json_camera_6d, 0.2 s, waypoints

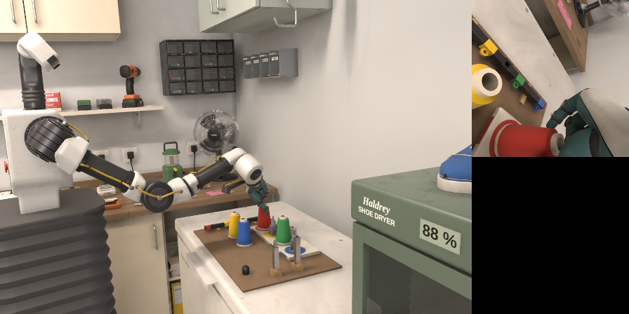R 100 190 1443, 48 84 28, -24 -18 95, 26, tips 15 19 124, 16 74 125, 7 45 63, -10 42 56, -22 41 51. Base. Camera 545, -4 -98 -19
{"arm": {"position": [0.100, 0.190, 1.443], "rotation": [-0.847, 0.519, -0.112, -0.238, -0.181, 0.954], "gripper": 0.026, "thumb": [0.015, 0.019, 0.124], "index": [0.016, 0.074, 0.125], "middle": [0.007, 0.045, 0.063], "ring": [-0.010, 0.042, 0.056], "little": [-0.022, 0.041, 0.051]}, "base": [0.000, 0.000, 0.000]}

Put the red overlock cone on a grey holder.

{"arm": {"position": [0.100, 0.189, 1.442], "rotation": [-0.847, 0.519, -0.112, -0.237, -0.182, 0.954], "gripper": 0.030, "thumb": [0.015, 0.016, 0.124], "index": [0.015, 0.077, 0.125], "middle": [0.007, 0.043, 0.070], "ring": [-0.010, 0.042, 0.061], "little": [-0.021, 0.040, 0.055]}, "base": [0.000, 0.000, 0.000]}
